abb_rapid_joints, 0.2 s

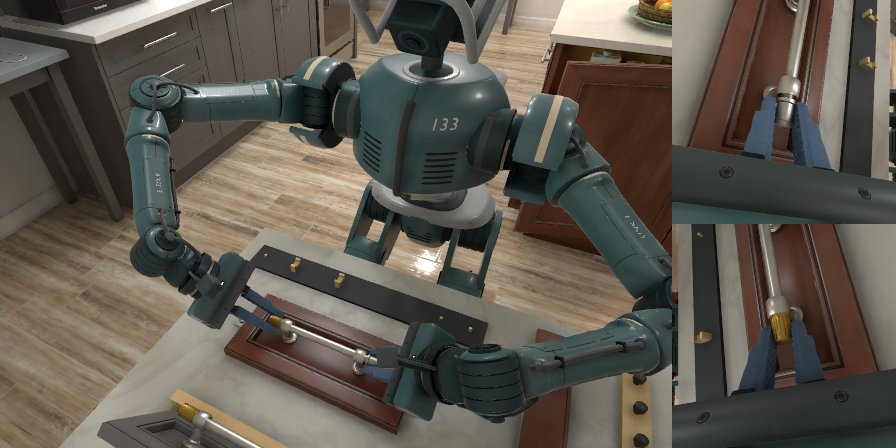R joints 105 42 -120 91 -26 59 118, 450 -94 48, -26 70 -67, 94 2 -34, 16. L joints 70 46 -69 95 119 -74 -38, 446 90 49, -22 -71 -67, -94 -3 34, 17. Torso joints 255. Base. Camera 785 215 627, -67 -37 -65, -47 88 -2
T_ROB_R: MoveAbsJ [105.0,42.0,-119.8,91.0,-26.5,59.5,117.9], vmax, fine, tool0;
T_ROB_R: g_MoveTo 16.1;
T_ROB_L: MoveAbsJ [69.9,45.6,-69.4,94.7,119.1,-74.0,-37.6], vmax, fine, tool0;
T_ROB_L: g_MoveTo 16.9;
Set_torso [254.9];
Set_base [0.0,0.0,0.0];

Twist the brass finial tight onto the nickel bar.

T_ROB_R: MoveAbsJ [96.1,31.2,-119.5,68.9,-11.3,84.9,127.3], vmax, fine, tool0;
T_ROB_R: g_MoveTo 8.7;
T_ROB_L: MoveAbsJ [67.3,55.3,-69.4,114.1,98.1,-54.3,-42.2], vmax, fine, tool0;
T_ROB_L: g_MoveTo 8.6;
Set_base [0.1,0.2,0.0];
